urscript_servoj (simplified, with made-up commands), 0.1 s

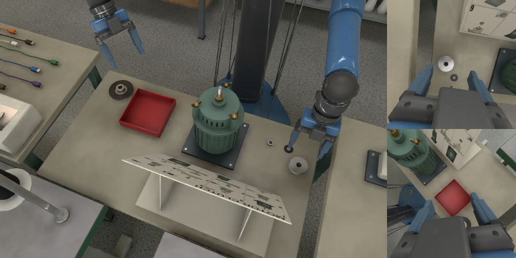R joints 45 -1 111 32 -109 -83, 394 -373 303, 33 37 -87, 75 -67 0, 80. L joints -4 3 82 2 -71 -9, 505 180 148, 25 -5 -97, -20 -98 0, 76. Torso joints 844. Base. Camera 938 -45 914, -49 -13 -86, -20 98 -3
right: servoj([0.7874, -0.0255, 1.9392, 0.5567, -1.8959, -1.4436])
right: rq_move(37)
left: servoj([-0.0617, 0.0558, 1.4290, 0.0419, -1.2313, -0.1494])
left: rq_move(48)
set_torso([0.844])
set_base([0.000, 0.000, 0.0000])

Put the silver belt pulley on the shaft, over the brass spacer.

right: servoj([0.7878, -0.0250, 1.9382, 0.5569, -1.8964, -1.4437])
left: servoj([-0.0410, 0.0965, 1.2247, 0.0385, -1.0600, -0.1502])
set_base([0.000, 0.000, 0.0004])
